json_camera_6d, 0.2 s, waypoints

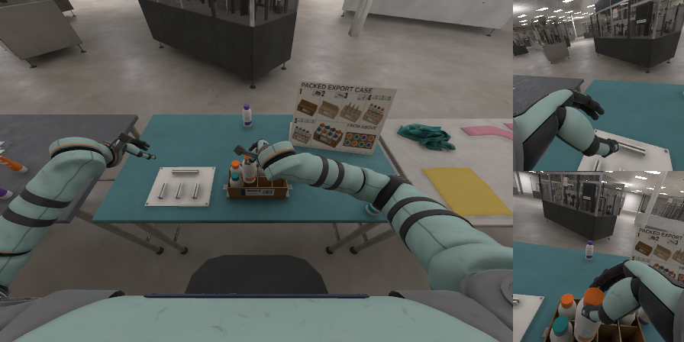R -22 -44 545, -54 32 78, 35 -76 55, 25, tips 12 19 104, 20 55 106, 5 57 105. L -348 -62 551, 43 17 89, 67 60 -44, 44, tips 13 -11 105, 20 -67 105, 5 -68 105. Base. Head 0 53. Camera 649, 0 -59 -81
{"right": {"position": [-0.022, -0.044, 0.545], "rotation": [-0.768, -0.567, -0.298, 0.347, -0.759, 0.551], "gripper": 0.025, "thumb": [0.012, 0.019, 0.104], "index": [0.020, 0.055, 0.106], "middle": [0.005, 0.057, 0.105]}, "left": {"position": [-0.348, -0.062, 0.551], "rotation": [0.607, -0.782, -0.142, 0.668, 0.599, -0.441], "gripper": 0.044, "thumb": [0.013, -0.011, 0.105], "index": [0.020, -0.067, 0.105], "middle": [0.005, -0.068, 0.105]}, "base": [0.000, 0.000, 0.000], "head": [0.001, 0.926]}

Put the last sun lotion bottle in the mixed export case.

{"right": {"position": [-0.021, -0.038, 0.552], "rotation": [-0.766, -0.569, -0.299, 0.347, -0.758, 0.552], "gripper": 0.011, "thumb": [0.014, 0.033, 0.101], "index": [0.019, 0.046, 0.104], "middle": [0.005, 0.052, 0.103]}, "left": {"position": [-0.347, -0.063, 0.551], "rotation": [0.614, -0.777, -0.138, 0.663, 0.602, -0.444], "gripper": 0.044, "thumb": [0.013, -0.011, 0.105], "index": [0.020, -0.067, 0.105], "middle": [0.005, -0.068, 0.105]}, "base": [0.000, 0.000, 0.000], "head": [0.001, 0.926]}
